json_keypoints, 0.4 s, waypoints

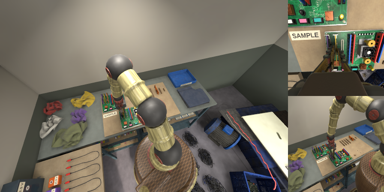R 549 -4 89, 0 0 -100, -36 -93 0, 11. Base. Camera 38 145 1044, 46 -37 -81, -63 -78 0
{"arm": {"points": [549.2, -3.3, 208.7, 554.6, 10.7, 88.6, 543.7, -17.9, 88.7]}, "base": [0.0, 0.0, 0.000]}

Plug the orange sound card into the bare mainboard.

{"arm": {"points": [548.6, -4.3, 210.5, 554.9, 12.3, 90.6, 543.1, -18.5, 90.3]}, "base": [-0.2, -1.0, 0.000]}
